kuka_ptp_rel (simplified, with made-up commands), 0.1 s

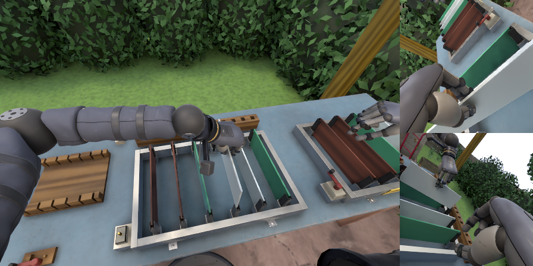R joints -4 62 34 77 124 -103 -76, 385 -499 276, 18 47 -87, 32 81 50, 10, tips 15 29 125, 15 65 125, 6 43 74, -10 41 66, -21 39 60. L joints 81 15 -92 108 61 -49 11, 423 -139 207, 22 -7 -97, -6 100 -8, 0, tips 15 -39 124, 25 -53 125, 7 -54 125, -10 -43 56, -22 -42 51. Torso joints 752. Base. Camera 127 -11 659, 64 -9 -76, -13 -99 0

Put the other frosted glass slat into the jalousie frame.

R: GRIP(10.3)
L: PTP_REL {A1 -0.39, A2 0.06, A3 -0.10, A4 0.72, A5 -2.38, A6 -0.53, A7 1.70}
